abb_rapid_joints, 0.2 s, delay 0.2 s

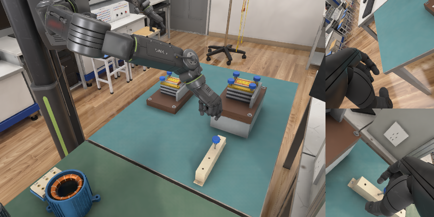R joints 99 65 -124 88 54 -53 82, 563 -458 129, -2 0 -100, 78 -63 -1, 24, tips 13 14 105, 13 65 106, 5 37 62, -8 34 55, -18 33 50. L joints 104 82 -118 125 65 -43 31, 453 288 181, 0 0 -100, -93 38 0, 16, tips 14 -20 90, 14 -59 92, 5 -36 62, -8 -34 55, -18 -33 50. Torso joints 742. Base. Camera 354 -1074 617, 7 81 -58, 99 -11 -3
T_ROB_R: MoveAbsJ [99.0,64.6,-123.7,88.3,54.4,-52.8,81.9], vmax, fine, tool0;
T_ROB_R: g_MoveTo 24.3;
T_ROB_R: Set_thumb [13.0,13.8,104.7];
T_ROB_R: Set_index [12.8,65.0,105.9];
T_ROB_R: Set_middle [5.1,36.6,62.2];
T_ROB_R: Set_ring [-8.2,33.9,55.3];
T_ROB_R: Set_little [-18.2,32.7,49.6];
T_ROB_L: MoveAbsJ [103.7,82.1,-117.7,125.2,64.7,-43.5,30.8], vmax, fine, tool0;
T_ROB_L: g_MoveTo 15.7;
T_ROB_L: Set_thumb [13.7,-19.5,90.1];
T_ROB_L: Set_index [14.0,-59.5,91.7];
T_ROB_L: Set_middle [5.5,-36.2,62.0];
T_ROB_L: Set_ring [-8.0,-33.9,55.3];
T_ROB_L: Set_little [-18.2,-33.2,49.8];
Set_torso [742.2];
Set_base [0.0,0.0,0.0];

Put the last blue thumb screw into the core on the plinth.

T_ROB_R: MoveAbsJ [93.4,66.4,-120.5,74.9,61.1,-42.2,67.6], vmax, fine, tool0;
T_ROB_R: Set_thumb [12.6,13.9,104.7];
T_ROB_R: Set_index [13.4,65.3,105.9];
T_ROB_R: Set_middle [5.6,36.4,61.8];
T_ROB_R: Set_ring [-8.2,34.0,54.8];
T_ROB_R: Set_little [-18.1,32.6,49.6];
T_ROB_L: MoveAbsJ [103.6,82.1,-117.5,125.1,64.7,-43.6,30.8], vmax, fine, tool0;
T_ROB_L: g_MoveTo 15.4;
T_ROB_L: Set_thumb [13.8,-19.4,90.1];
T_ROB_L: Set_index [13.5,-58.8,91.7];
T_ROB_L: Set_middle [5.5,-36.2,62.1];
T_ROB_L: Set_ring [-8.0,-33.9,55.4];
T_ROB_L: Set_little [-17.9,-33.1,49.2];
